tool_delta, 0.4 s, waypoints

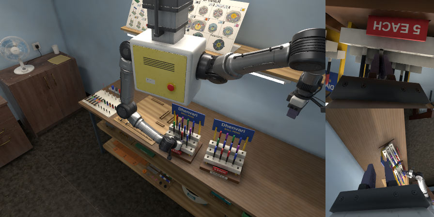R 602 638 740, 0 100 0, -74 0 -67, 24. L 112 1061 943, 57 57 59, -72 0 69, 8. Base. Camera 1171, -1 63 78, 100 1 0

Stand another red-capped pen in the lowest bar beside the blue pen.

R500500500 L507500504500500500515
